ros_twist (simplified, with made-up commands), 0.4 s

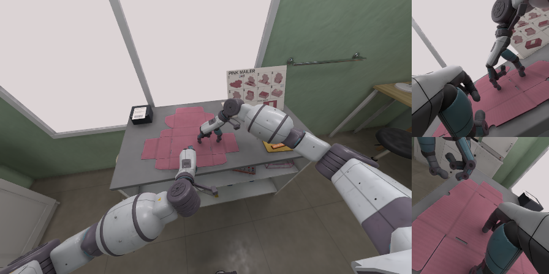R 703 -100 22, 1 0 -100, 7 100 0, 56, tips 17 6 152, 19 111 154, 8 54 92. L 558 12 64, 50 -2 -87, -87 0 -50, 10, tips 24 -37 133, 26 -80 135, 8 -54 93. Base. Head -8 49. Camera 201 -11 635, 65 -9 -75, -14 -99 0

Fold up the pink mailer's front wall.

right_twist: {linear: {x: -0.093, y: -0.013, z: 0.000}, angular: {x: 0.00, y: -0.01, z: 0.14}}
right_gripper: {position: 0.056}
right_thumb: {thumb_x: 0.000, thumb_y: 0.000, thumb_z: 0.000}
right_index: {index_x: 0.000, index_y: 0.000, index_z: 0.000}
right_middle: {middle_x: 0.000, middle_y: 0.000, middle_z: 0.000}
left_twist: {linear: {x: -0.132, y: 0.042, z: -0.048}, angular: {x: 0.00, y: -0.44, z: 0.05}}
left_gripper: {position: 0.010}
left_thumb: {thumb_x: 0.000, thumb_y: 0.000, thumb_z: 0.000}
left_index: {index_x: 0.000, index_y: 0.000, index_z: 0.000}
left_middle: {middle_x: 0.000, middle_y: 0.000, middle_z: 0.000}
cmd_vel: {linear: {x: 0.000, y: 0.000}, angular: {z: 0.000}}
head: {pan: 0.00, tilt: 0.00}
